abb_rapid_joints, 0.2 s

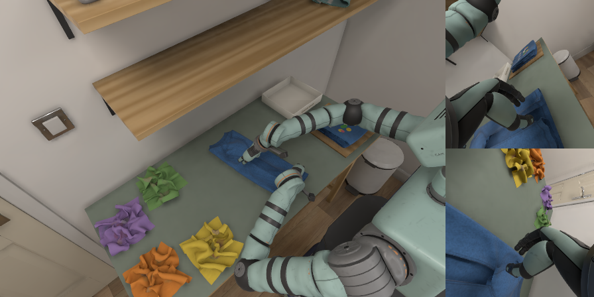R joints 85 19 -69 75 75 -72 10, 571 85 878, 38 -29 -88, 23 95 -21, 28, tips 13 19 104, 17 60 105, 3 60 106. L joints 40 37 -44 128 67 -78 32, 386 10 862, 7 -16 -98, -43 88 -18, 29, tips 13 -19 104, 18 -60 105, 3 -60 105. Torso joints 217. Base. Camera 127 509 1720, 52 -35 -78, -63 -78 -7
T_ROB_R: MoveAbsJ [84.6,18.6,-69.4,74.9,75.0,-72.1,9.6], vmax, fine, tool0;
T_ROB_R: g_MoveTo 28.3;
T_ROB_R: Set_thumb [12.7,19.0,104.5];
T_ROB_R: Set_index [17.5,59.6,105.0];
T_ROB_R: Set_middle [3.3,60.2,105.5];
T_ROB_L: MoveAbsJ [39.8,37.4,-43.8,127.7,66.8,-77.7,32.1], vmax, fine, tool0;
T_ROB_L: g_MoveTo 28.6;
T_ROB_L: Set_thumb [13.1,-18.7,104.3];
T_ROB_L: Set_index [17.6,-59.7,105.3];
T_ROB_L: Set_middle [3.3,-60.0,105.0];
Set_torso [216.6];
Set_base [0.0,0.0,0.0];

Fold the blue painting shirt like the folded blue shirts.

T_ROB_R: MoveAbsJ [83.2,21.9,-68.9,79.6,74.7,-72.8,13.3], vmax, fine, tool0;
T_ROB_R: g_MoveTo 31.4;
T_ROB_R: Set_thumb [12.7,17.0,104.5];
T_ROB_R: Set_index [17.4,61.5,105.0];
T_ROB_R: Set_middle [4.1,60.8,105.1];
T_ROB_L: MoveAbsJ [38.9,37.2,-43.9,128.5,64.8,-78.8,34.7], vmax, fine, tool0;
T_ROB_L: g_MoveTo 32.1;
T_ROB_L: Set_thumb [13.1,-16.7,104.3];
T_ROB_L: Set_index [17.6,-61.7,105.3];
T_ROB_L: Set_middle [3.3,-62.0,105.0];
Set_base [-0.1,0.0,0.0];
